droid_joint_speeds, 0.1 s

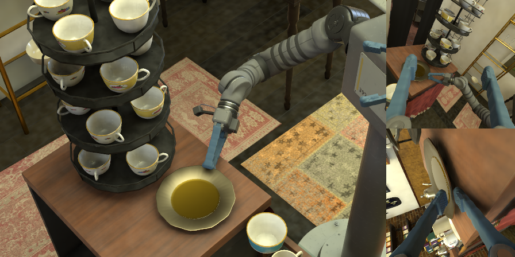R joints 32 34 -28 122 -151 70 -103, 597 -81 24, 67 62 -41, -30 -28 -91, 13. L joints 103 49 -11 133 -123 118 31, 310 170 463, 75 -63 -19, -55 -77 32, 124. Camera 1054 970 1480, -24 -62 -75, -90 43 -6

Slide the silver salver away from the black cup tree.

[0.06, -0.06, -0.05, -0.07, -0.04, 0.00, 0.00, 0.89, 0.00, 0.00, 0.00, 0.00, 0.00, 0.00, 0.00, 0.00]
